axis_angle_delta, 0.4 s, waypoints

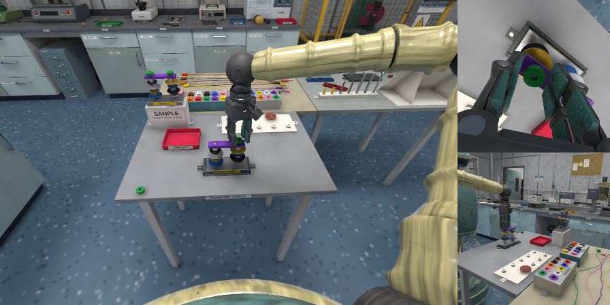R 654 -213 151, 1 0 -100, -11 99 0, 37. Camera 130 -24 595, 70 -20 -68, -28 -96 0

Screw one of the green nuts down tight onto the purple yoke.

position: -0.1 0.0 -0.1; rotation: 0.00 0.00 1.00 28.8
